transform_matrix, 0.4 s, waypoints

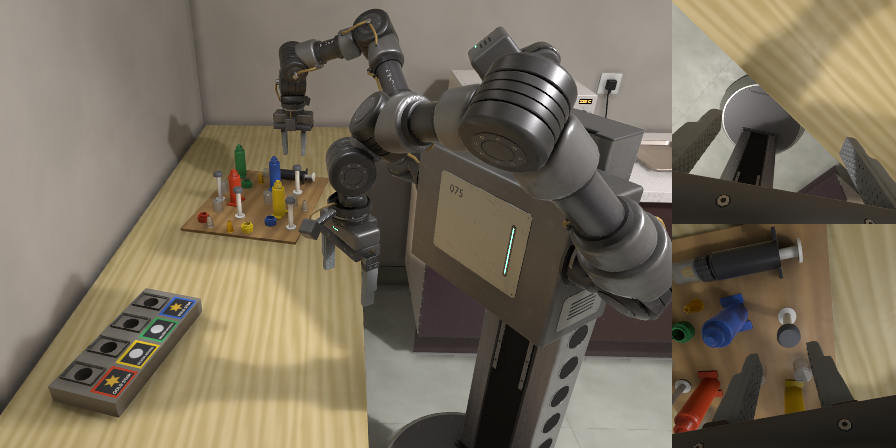R 110 -764 150, 0 0 -100, -77 64 0, 42. L 384 -45 219, 0 0 -100, 0 -100 0, 110. Base. Camera 791 566 742, -46 -74 -49, -85 52 1
right matrix: -0.644 -0.765 0.001 0.110 -0.765 0.644 0.004 -0.764 -0.004 0.002 -1.000 0.150; gripper: 0.042
left matrix: 1.000 0.000 -0.001 0.384 0.000 -1.000 0.001 -0.045 -0.001 -0.001 -1.000 0.219; gripper: 0.110
base: 0.000 0.000 0.000

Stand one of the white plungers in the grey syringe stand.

right matrix: -0.644 -0.765 0.001 0.106 -0.765 0.644 0.003 -0.761 -0.003 0.001 -1.000 0.092
left matrix: 1.000 0.000 0.000 0.384 0.000 -1.000 0.000 -0.045 0.000 0.000 -1.000 0.214
